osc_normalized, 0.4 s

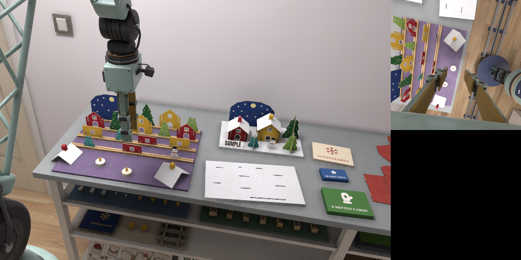R 605 -60 220, 0 -2 -100, -100 -9 0, 58. Camera -255 -398 857, 81 12 -57, 18 -98 5

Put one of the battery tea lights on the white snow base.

[0.014, 0.121, -0.013, 0.003, -0.002, -0.088, 0.34]
